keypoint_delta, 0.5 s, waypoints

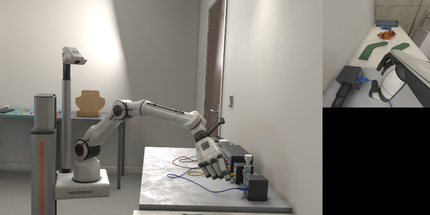R 298 423 1315, 55 83 -5, -14 3 -99, 23, tips 23 36 154, 24 98 157, 9 62 105, -14 57 94, -30 55 85. Base. Camera 507, 0 11 99, 100 -3 0

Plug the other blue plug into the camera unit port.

R431453498499501505498502496t500499500i500501500m500500500r500500500l500500500 B500500500
